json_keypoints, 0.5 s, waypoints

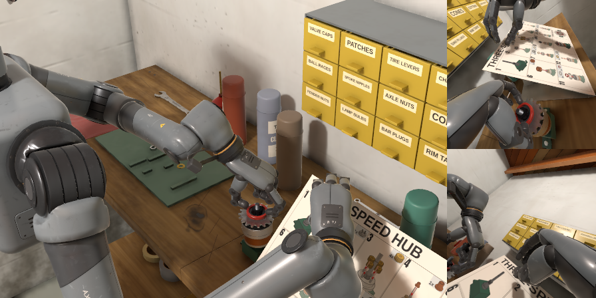R 472 -359 1131, 62 55 -56, 40 39 83, 12, tips 17 32 124, 25 61 124, 6 61 124, -14 61 121. L 453 -194 1019, 5 3 -100, -56 83 -1, 23, tips 18 -19 108, 26 -73 109, 6 -45 63, -14 -43 56. Base. Camera -139 -918 1780, 48 68 -54, 80 -60 -5
{"right": {"points": [398.1, -425.0, 1198.0, 465.7, -364.9, 1117.5, 478.7, -352.2, 1144.5], "thumb": [16.7, 32.3, 123.6], "index": [24.8, 61.2, 124.5], "middle": [5.6, 61.4, 124.3], "ring": [-13.9, 61.4, 121.3]}, "left": {"points": [447.1, -197.5, 1138.7, 441.0, -176.4, 1018.7, 465.2, -212.3, 1019.0], "thumb": [18.0, -19.2, 107.8], "index": [26.3, -72.9, 109.1], "middle": [5.6, -45.0, 63.0], "ring": [-13.6, -43.2, 56.4]}, "base": [0.0, 0.0, 0.000]}

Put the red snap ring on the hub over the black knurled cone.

{"right": {"points": [398.2, -425.1, 1197.9, 465.8, -365.0, 1117.4, 478.8, -352.3, 1144.3], "thumb": [17.1, 31.9, 123.3], "index": [24.7, 61.4, 124.5], "middle": [5.6, 60.7, 124.6], "ring": [-13.9, 61.3, 121.3]}, "left": {"points": [447.3, -197.5, 1136.6, 445.5, -182.7, 1016.7, 461.2, -206.0, 1016.9], "thumb": [18.9, -25.0, 106.2], "index": [26.3, -67.6, 107.3], "middle": [5.6, -45.0, 63.4], "ring": [-13.4, -42.8, 56.7]}, "base": [0.0, 0.1, 0.000]}
